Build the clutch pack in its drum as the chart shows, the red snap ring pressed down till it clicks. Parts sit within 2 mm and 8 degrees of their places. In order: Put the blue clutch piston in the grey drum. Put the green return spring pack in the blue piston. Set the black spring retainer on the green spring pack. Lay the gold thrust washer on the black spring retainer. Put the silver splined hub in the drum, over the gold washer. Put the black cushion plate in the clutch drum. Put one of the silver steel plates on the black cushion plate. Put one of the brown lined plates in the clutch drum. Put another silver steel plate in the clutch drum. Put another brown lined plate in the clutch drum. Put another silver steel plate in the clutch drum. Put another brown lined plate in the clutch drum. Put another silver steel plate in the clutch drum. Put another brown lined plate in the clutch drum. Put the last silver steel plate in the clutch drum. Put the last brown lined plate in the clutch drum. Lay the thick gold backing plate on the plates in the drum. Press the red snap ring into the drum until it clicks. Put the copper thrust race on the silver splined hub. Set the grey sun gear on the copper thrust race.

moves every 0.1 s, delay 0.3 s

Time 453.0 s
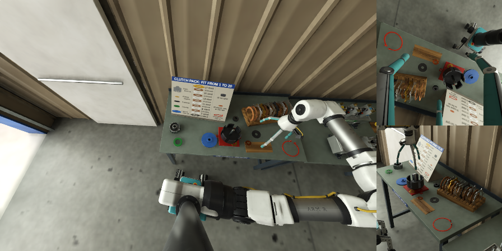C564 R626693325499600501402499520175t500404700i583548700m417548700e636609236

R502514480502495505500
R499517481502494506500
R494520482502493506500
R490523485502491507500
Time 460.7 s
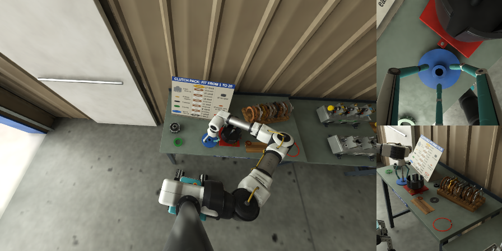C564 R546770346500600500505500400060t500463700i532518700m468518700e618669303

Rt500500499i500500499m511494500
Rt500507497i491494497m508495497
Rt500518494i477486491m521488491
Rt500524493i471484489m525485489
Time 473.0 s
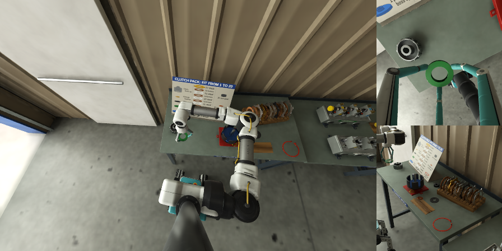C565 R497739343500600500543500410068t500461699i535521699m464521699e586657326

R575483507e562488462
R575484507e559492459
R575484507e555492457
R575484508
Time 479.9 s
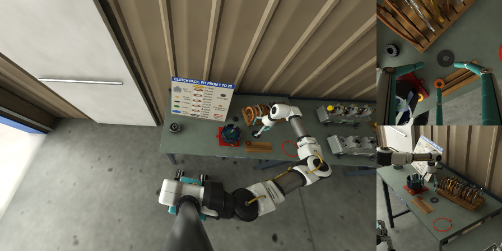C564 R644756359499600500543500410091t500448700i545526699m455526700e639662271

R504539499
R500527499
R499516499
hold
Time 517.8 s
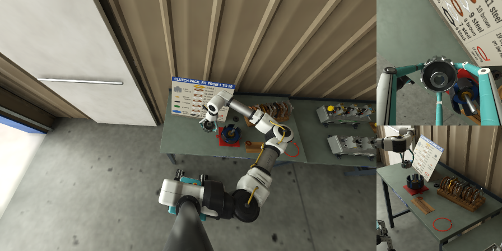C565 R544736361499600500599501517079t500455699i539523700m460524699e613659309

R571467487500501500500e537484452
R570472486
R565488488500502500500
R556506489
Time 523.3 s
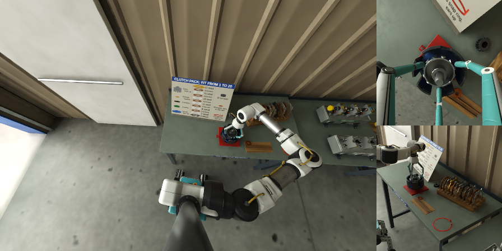C564 R588746354500600500599500514091t500449699i546527699m456525699e636660280

R498471499
hold
hold
hold
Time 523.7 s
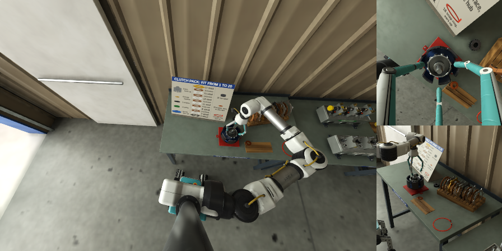C564 R588734354500600500599500514090t500449700i545526700m456526700e637656280

hold
hold
hold
B501496500
B504490500
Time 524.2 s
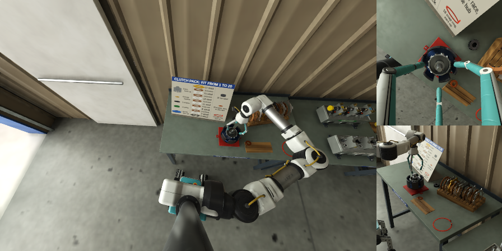C564 R588731354500600499599500514090t500449700i544526700m456525700e637655280

B507481500
B509473500
B511465500
B514459500
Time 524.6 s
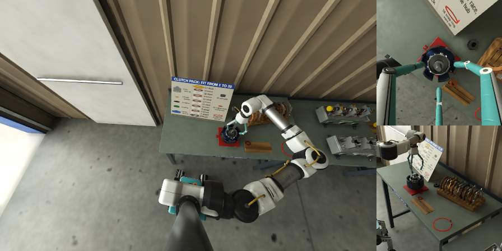C564 R590731354500600499599500514090t500449700i544526700m456525700e640655279

B516453500
B518448500
B519443499
B521438499
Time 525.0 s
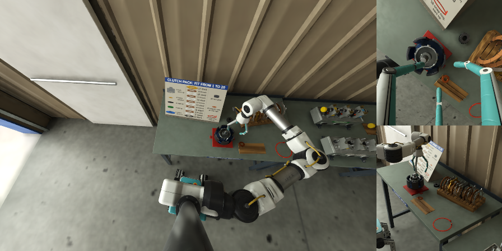C564 R590731353500600499599500514090t500449700i544526700m456525700e637655279

B522435500
B523432500
B524431500
B524430499
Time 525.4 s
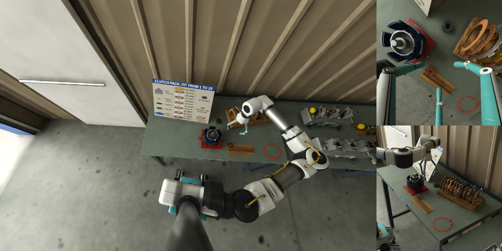C564 R590731353500600499599500514090t500449700i544526700m456525700e639655279

B524430499
B523431500
B523433500
B522436500
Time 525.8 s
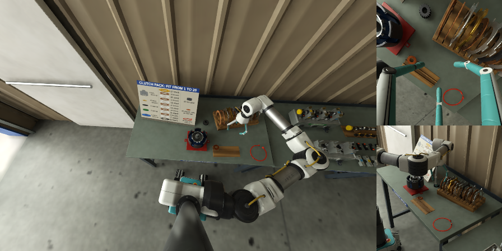C565 R589731353500600499599500514090t500449700i544526700m456525700e634655279

B520440500
B518445500
B517450499
B515456499
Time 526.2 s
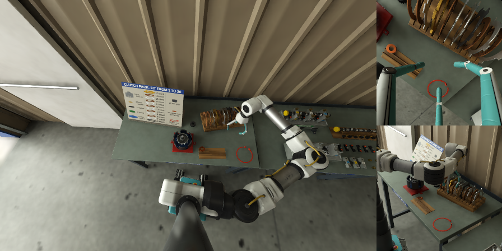C564 R587731354500600499599500514090t500449700i544526700m456525700e636655280

B513462500
B510470500
B508477500
B505485500
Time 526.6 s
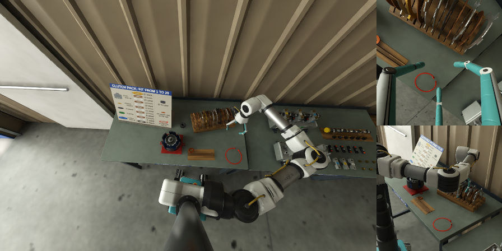C564 R586731354500600499599501514090t500449700i544526700m456525700e634655280

hold
hold
hold
hold
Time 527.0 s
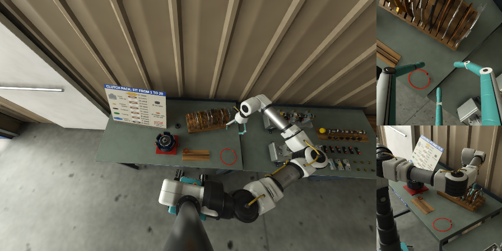C564 R585731354500600499599501514090t500449700i544526700m456525700e633655281

hold
hold
hold
R501499499
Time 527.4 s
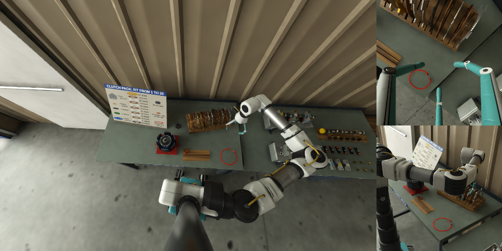C564 R587731354500600499599500514090t500449700i544526700m456525700e636655280

hold
hold
hold
R497487501
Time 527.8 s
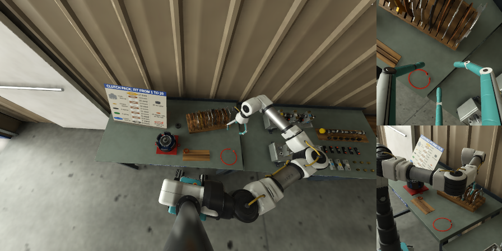C564 R588731354500600499599500514090t500449700i544526700m456525700e637655280

R495475504t500503500i498498500m502499500
R486463516t500508500i493496500m507496500
R476460528t500512500i490494500m510494500
R465468543t500512500i490494500m510494500
R458479553t500512500i489494500m511494500
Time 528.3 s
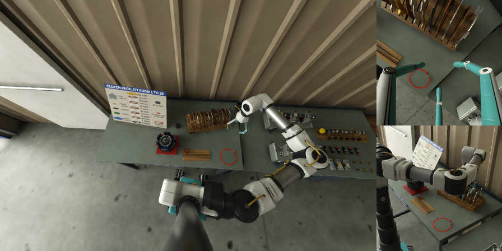C564 R587727355500600500599500514087t500451700i543525700m457525700e636654280

R454489558500499500500t500513500i489494500m511494500
R452495560t500513500i489494500m511494500
R453504559t500513500i489493500m511494500
R455515556t500506500i490494500m510494500
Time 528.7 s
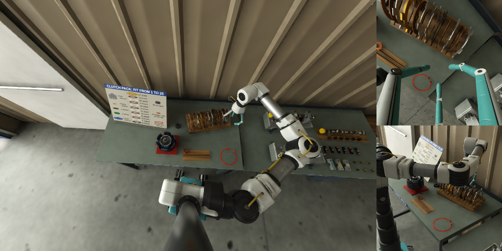C564 R578719367500600499599500514055t500467700i530517700m470517700e629651292

R461532548t500505500i495497500m505497500
R469545537502500499500t500505500i495497500m505497500
R480550524t500505498i495497498m505497498
R489548513t500513495i483490493m517490493
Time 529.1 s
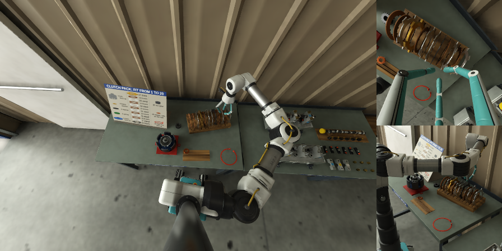C565 R565720385500600499599501515025t500481700i516509700m484509700e614651309

R495541505t500503499i496498499m503498499
R498535501t500509498i489494496m510494496
R498529499t500495503i506504503m494504503
R498524499t500493503
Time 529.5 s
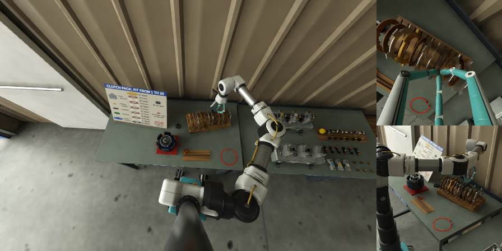C565 R560736393500600500599500515001t500492697i505503696m495503696e604659316

R499524499t500489505
Rt500485506
Rt500481508
Rt500478510
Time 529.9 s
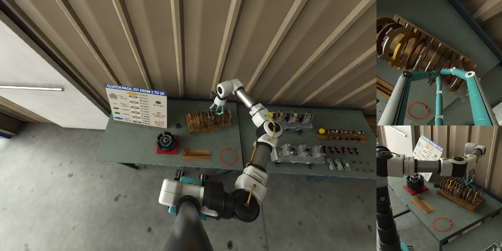C564 R559740395500600501599500515005t500499693i511506699m489506699e604661319

Rt500475511
hold
R502521500t500470510i504502500m496502500
R502516500t500470509
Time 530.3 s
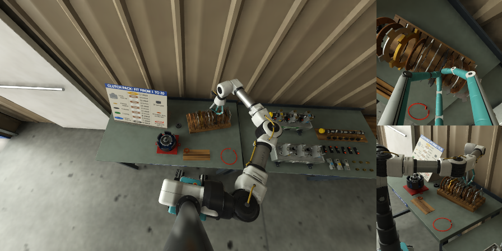C564 R559740396500600501599500515005t500499693i511507699m489507699e604662320

R501509499t500470508
R500502499t500472508
R497496498t500474507
R495492496499499499500
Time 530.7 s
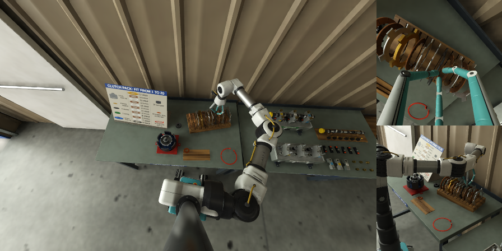C564 R560740396499600501599500515015t500492695i515508699m486508699e604661320

R494485496t500504499
Rt500510498
R497490495t500513498
Rt500508498
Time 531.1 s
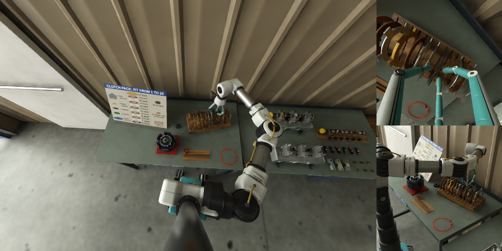C565 R558739393500600500599500516031t500468702i515509699m485509699e603660316

Rt500505499
R499498499
hold
R499499499
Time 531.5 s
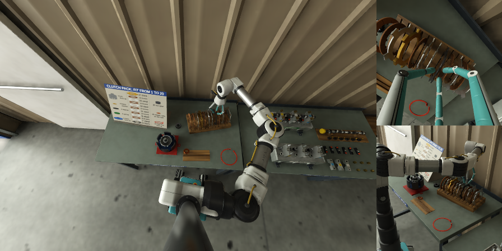C565 R558737392500600500599500516023t500482700i515509699m485509699e604659316

R499505499
R500511498t500503500i498499500m502499500
R500517498t500503499i497498499m503498499
R500519498t500512496i485491495m515491495
R499518499t500501500i498499500m502499500
R498516499t500507498i491495497m509495497
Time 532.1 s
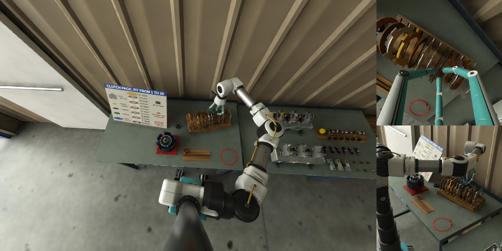C565 R558738392500600500599500516019t500485699i514508699m486508699e604660316

R498511499t500512496i489493495m511493495
Rt500510497i490494496m510494496
R499503499t500505499i496496499m504497499
Rt500502500i499498500m501498500
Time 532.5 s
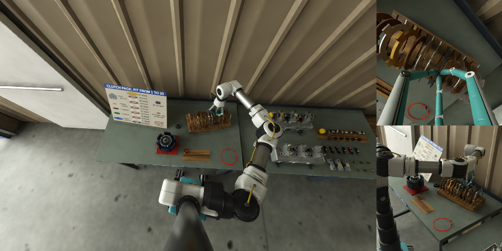C565 R558744392500600500599500516002t500491697i505504697m495504697e604663316

Rt500500501i501499501m499499501
Rt500500501i502499501m498499501
Ri501500501m498500501
hold
